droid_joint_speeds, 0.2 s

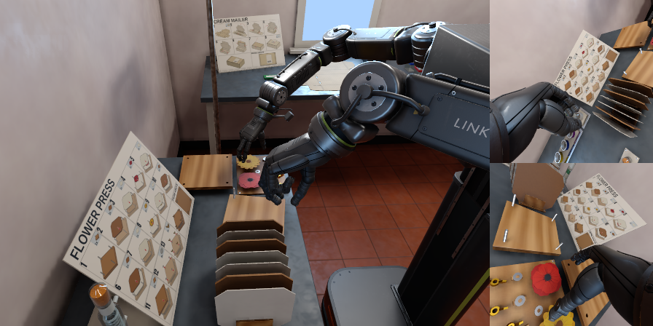R joints 67 60 -91 96 78 -33 -3, 534 -245 116, 0 0 -100, 77 64 0, 81, tips 13 -11 103, 20 89 104, 5 90 105, -9 33 56, -18 32 51. L joints 129 62 -117 113 85 -63 28, 517 255 393, 2 15 -99, -93 37 4, 12, tips 12 -27 104, 20 -51 105, 5 -52 105, -8 -33 55, -18 -33 50. Torso joints 768. Base. Camera 596 610 736, -3 -79 -61, -100 4 0

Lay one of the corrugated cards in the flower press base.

[0.00, 0.00, 0.00, 0.01, -0.01, 0.00, 0.01, 0.00, 0.000, 0.000, 0.000, 0.000, 0.000, 0.000, 0.000, 0.000, 0.000, 0.000, 0.000, 0.000, 0.000, 0.000, 0.000, -1.00, -0.32, 0.51, -0.23, -0.12, 0.52, -1.40, 0.85, 0.000, 0.000, 0.000, 0.000, 0.000, 0.000, 0.000, 0.000, 0.000, 0.000, 0.000, 0.000, 0.000, 0.000, 0.000, 0.000, 0.000, 0.000, 0.00]
